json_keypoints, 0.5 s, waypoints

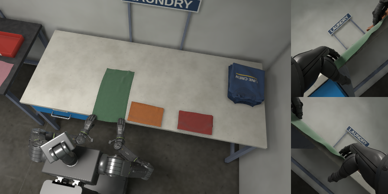R 459 -115 781, 71 13 -69, 68 12 72, 74, tips 13 -3 105, 18 83 105, 3 84 105, -10 81 102, -23 82 89. L 448 92 782, 72 -12 -69, -68 12 -73, 72, tips 13 3 105, 17 -82 105, 4 -82 105, -11 -81 103, -23 -81 90. Base. Camera -109 -393 2467, 45 6 -89, 18 -98 2
{"right": {"points": [373.6, -130.4, 864.3, 427.1, -121.0, 747.4, 491.1, -109.5, 815.5], "thumb": [13.1, -3.3, 104.8], "index": [17.7, 83.2, 105.4], "middle": [3.4, 83.7, 105.0], "ring": [-10.4, 81.5, 102.0], "little": [-23.4, 82.2, 88.8]}, "left": {"points": [362.1, 106.6, 864.3, 416.7, 97.2, 748.3, 479.2, 86.4, 815.2], "thumb": [12.8, 2.7, 104.7], "index": [17.4, -81.7, 105.1], "middle": [3.6, -82.5, 105.0], "ring": [-10.6, -80.8, 102.6], "little": [-22.8, -80.5, 89.5]}, "base": [0.0, 0.0, 0.000]}

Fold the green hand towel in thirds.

{"right": {"points": [358.7, -131.0, 835.0, 441.1, -116.7, 739.3, 482.0, -109.3, 812.6], "thumb": [12.7, 4.7, 105.4], "index": [17.7, 79.2, 105.7], "middle": [3.4, 79.9, 105.2], "ring": [-10.4, 77.3, 101.9], "little": [-23.5, 78.8, 90.2]}, "left": {"points": [357.1, 107.8, 835.3, 439.4, 93.6, 738.5, 481.6, 86.3, 815.9], "thumb": [12.7, 1.8, 104.2], "index": [17.4, -79.4, 105.6], "middle": [3.6, -80.2, 105.0], "ring": [-10.6, -80.3, 102.6], "little": [-22.8, -81.0, 89.6]}, "base": [-0.1, 0.0, 0.000]}
